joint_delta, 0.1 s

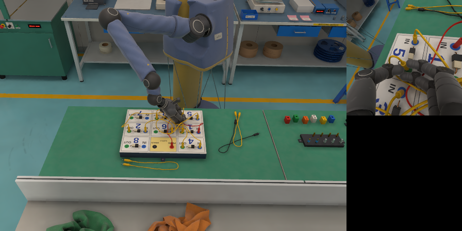R joints 44 119 -68 115 -45 48 140, 372 -647 68, 18 63 -76, 82 -52 -24, 0, tips 0 -12 160, 15 13 163, -15 1 158. Torso joints 554. Base. Camera 1166 -1551 1194, -50 53 -68, 71 70 2

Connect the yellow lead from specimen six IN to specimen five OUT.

R498499501495498501498500t500510494i500489494m500499499 B500500500
